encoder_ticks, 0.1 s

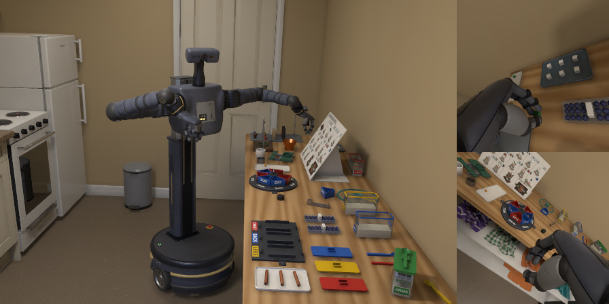R joints 104 79 -84 102 116 -73 -26, 479 -341 233, 2 6 -100, 62 78 6, 15, tips 15 32 124, 23 62 126, 7 62 125, -10 40 66, -22 39 59. L joints 97 110 -97 116 48 -85 83, 328 635 96, 1 4 -100, -24 -97 -4, 5, tips 15 -36 125, 24 -55 125, 6 -57 126, -10 -42 58, -22 -41 53. Torso joints 658. Base. Camera 1991 -1411 744, -73 62 -29, 64 77 3
3237,2951,1087,3214,3368,1219,1747,15,15,32,124,23,62,126,7,62,125,-10,40,66,-22,39,59,3150,3300,943,3369,2598,1076,2998,5,15,-36,125,24,-55,125,6,-57,126,-10,-42,58,-22,-41,53,658,0,0,2048

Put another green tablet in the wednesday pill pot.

3238,2950,1088,3212,3368,1217,1747,16,15,32,124,23,62,126,7,62,125,-10,40,66,-21,39,59,3141,3261,942,3467,2605,1026,3069,0,15,-43,123,23,-53,125,6,-53,124,-11,-42,58,-22,-41,53,657,0,0,2048
